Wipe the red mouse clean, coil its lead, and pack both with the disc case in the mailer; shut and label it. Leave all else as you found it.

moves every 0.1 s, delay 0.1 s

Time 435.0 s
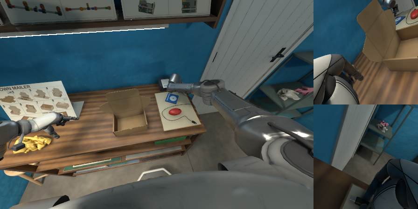C552 R559677422498599515599500512000t518540622i519563623m507549568r489546560e566589336 L377633314507599512450514415073t509510633i516388634m506453580r489457571e344537218 E490552

Rt501511496
Rt500511496
Rt500511496i501490496
Rt500510496
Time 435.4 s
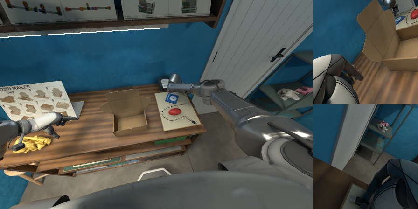C552 R559677422498599515599500512000t518540622i519563623m507549568r489546560e566589336 L377633314507599512450514415073t509510633i516388634m506453580r489457571e344537218 E490552

Rt500510496
Rt501511496
Rt501511496
Rt501511496
Rt501510496
Rt501510496
Rt500511496
Rt500511496
Rt500511496
Rt500511496
Rt500510496
Rt500510496
Rt500511496
Rt500511496
Rt500511496
Rt500510496
Rt500510496
Rt500511496
Rt500511496
Rt500511496
Rt500510496
Rt500510496
Rt500510496
Rt500511496
Rt500511496
R501498499t500510496
R501484498500495500500t500510496e515486504
R500465498499489501500t500509497i502491496m500500499e535471506
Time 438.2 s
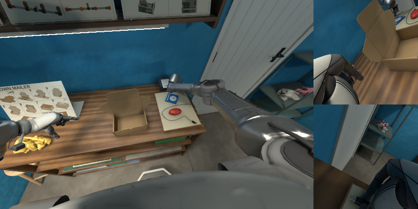C552 R559677422498599515599500512000t518540622i519563623m507549568r489546560e566589336 L377633314507599512450514415073t509510633i516388634m506453580r489457571e344537218 E490552

R500454497498485501500t500510497e540465505
R499452497497485501500t500510496i502490495e534466502
R497452494497485501500t500511496e530467501
R494452491497484501500t500510496e528466500
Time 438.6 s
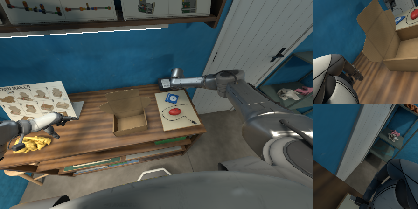C552 R558660421495599513595501530000t518540622i519563623m507549567r489546560e582576337 L377633314507599512450514415073t509510633i516388634m506453580r489457571e344537218 E490552

R492452489497484501500t500510496
R492454487496484501500t500510496
R491456483496484500500t500510496
R489457479497484500500t500510496
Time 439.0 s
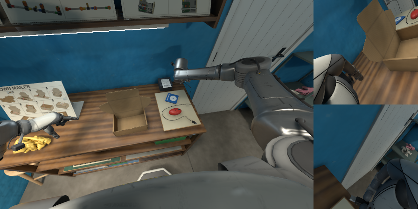C552 R554641416492599507586503551000t518540622i519563623m507549567r489546560e594562336 L377633314507599512450514415073t509510633i516388634m506453580r489457571e344537218 E490552

R487459477497484500500t500510496e517473494
R487459476496484500500t500510496e514472495
R486460475496484500500t500510496e514473494
R486460475497484500500t500510496e511476493
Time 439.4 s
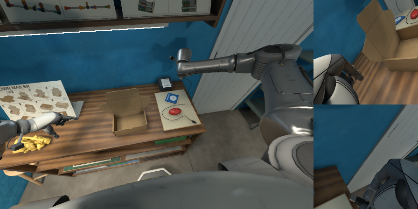C552 R549623407492600501572505569000t518540622i519563623m507549567r489546560e602549333 L377632314507599512450514415073t509510633i516388634m506453580r489457571e344536218 E490552

R486462474497484500500t500510496e510476493
R486462474496484499500t500510496
R486461474496484499500t500510496
R486462473497484499500t500510496
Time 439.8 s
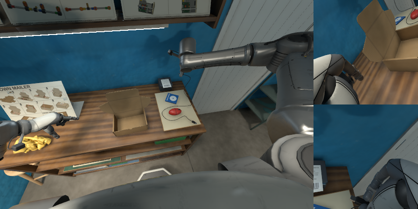C552 R542608396493600496554507584000t518540622i519563623m507549567r489546560e608540330 L377633314507599512450514415073t509510633i516388634m506453580r489457571e344537218 E490552

R485462472497484499500t500510496
R484462472497484499500t500510496
R483462473497484499500t500510496e498477496
R482462473497484498500t500510496e498476496
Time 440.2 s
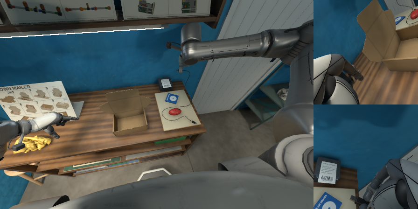C552 R535593385496600491533509594000t518540622i519563623m507549567r489546560e610532327 L377633314507599512450514415073t509510633i516388634m506453580r489457571e344537218 E490552

R478464474498485498500t500510496e492479500
R474464475499486499500t500510496e489481502
R470465477500487499500t500510496e484481505
R468466478500488499500t500510496
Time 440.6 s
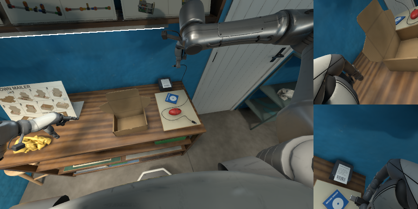C552 R526577374501599489512511599000t518540622i519563623m507549567r489546560e608522326 L377633314507599512450514415073t509510633i516388634m506453580r489457571e344537219 E490552

R466467478500489499500t500510496
R466467478500489499500t499509497i501491496
R466467478501488500500t499507498i501492497
R467467478501488500500t499507498i501493497
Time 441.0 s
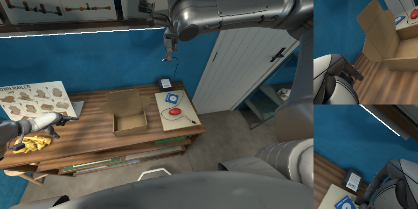C552 R511564365505599490495510599000t518540622i519563623m507549567r489546560e599514329 L377633314507599512450514415073t509510633i516388634m506453580r489457571e344537218 E490552

R467468477501489499500t499504499i501496498
R467469477501489499500t499504499m500500501e472479503
R466470477501488500500t499504498
R465472478500488500500t499504498r500500501
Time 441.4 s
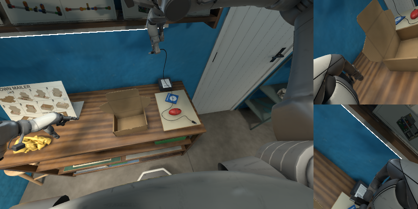C552 R496550356508599493479508597000t518540622i519564623m507549567r489546560e588506330 L377633314507599512450514415073t509510633i516388634m506453580r489457571e344537218 E490552

R461482483501488500500t499505498i501495498
R456494489501488500500t499505498
R454505494501487500500t499506498
R456511498501488500500t500507497i501493497
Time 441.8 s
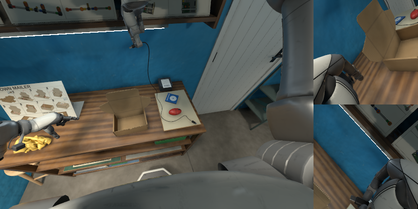C552 R479543350510599496461508592000t518539622i519563623m507549568r489546561e574501333 L377633314507599512450514415073t509510633i516388634m506453580r489457571e344537219 E490552

R471510499501492501500t499508497r500500499
R490504499t499509497i501491496e491502502
Rt499509497i501492496
Rt499505499i501495498m500500499
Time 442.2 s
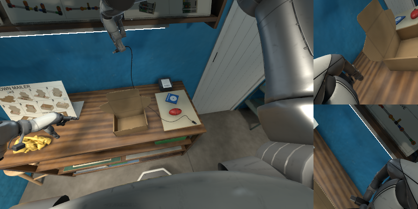C552 R466546349511599498451507587000t518540622i519563623m507549568r489546560e564503335 L378634314507599512450514415073t509510633i516388634m506453580r489457571e345537218 E490552

Rt499504499i501496499
Rt499504499m500499500
R500500500t499505498r500500501
R500500500t499505498m500500501
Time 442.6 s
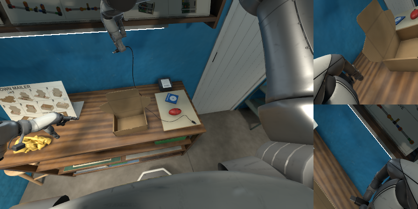C552 R466546349510600498451506587000t518540622i519564623m507549567r489546560e563503336 L377633314507599512450514415073t509510633i516388634m506453580r489457571e344537219 E490552

Rt499505498
Rt499505499
Rt499505499
Rt499505498
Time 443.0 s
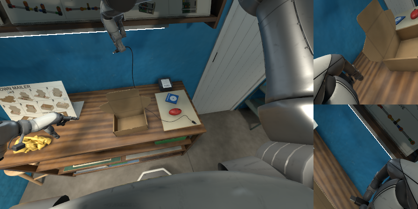C552 R466546350510600498451506587000t518540622i519564624m507549568r489546561e564503336 L378633314507599512450514415073t509510633i516388634m506453580r489457571e344537219 E490552

Rt499505498
Rt499505498
Rt499504498
R502499499t499504498
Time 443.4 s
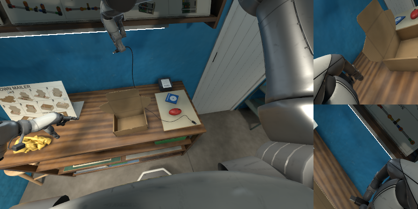C552 R466546350510600498451506587000t518540622i519564624m507549568r489546561e563503336 L378633314507599512450514415073t509510633i516388634m506453580r489457571e344537219 E490552

Rt499505498
Rt499505499
Rt499505499
Rt499505499
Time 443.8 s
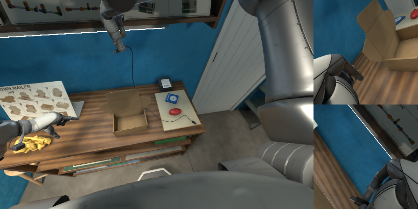C552 R466546350510600498451506587000t518540622i519564624m507549568r489546561e563503336 L378633314507599512450514415073t509510633i516388634m506453580r489457571e344537219 E490552

Rt499505498
Rt499505498
Rt499505498
Rt499505498
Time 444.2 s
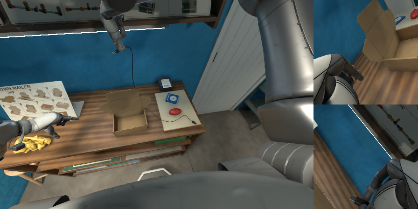C552 R466546350510600498451506587000t518540622i519564624m507549568r489546561e564503336 L378633314507599512450514415073t509510633i516388634m506453580r489457571e344537219 E490552

Rt499505498
Rt499505498
Rt499505498
Rt499504498
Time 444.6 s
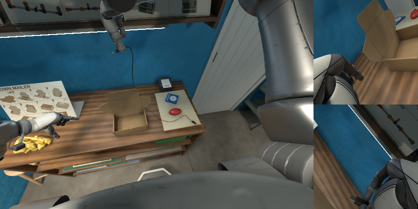C552 R466546350510600498451506587000t518540622i519564624m507549568r489546561e564503336 L378633314507599512450514415073t509510633i516388634m506453580r489457571e344537219 E490552

Rt499504498
Rt499505499
Rt499505499
Rt499505499
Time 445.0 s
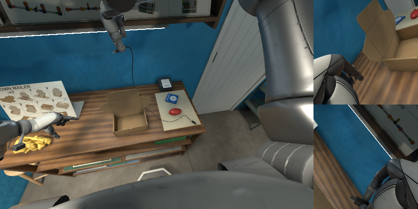C552 R466546350510600498451506587000t518539622i519563624m507549568r489546561e564503336 L378633314507599512450514415073t509510633i516388634m506453580r489457571e344537219 E490552

Rt499505498i500495498
Rt499505498
Rt499505498
Rt499505498
